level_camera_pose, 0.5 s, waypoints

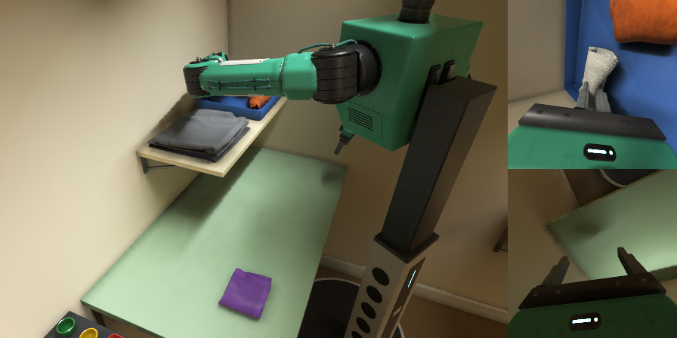R 412 758 1300, -22 96 16, -56 1 -83, 96. L -79 532 1480, 28 65 71, -24 76 -60, 13. Base. Camera 953, 1 56 83, 100 -2 0
R603690575478596516444501417096 L480633620528565571476576440013 B500500500

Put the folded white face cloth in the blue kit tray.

R603690575478596515444501417096 L479637617527571565474571434008
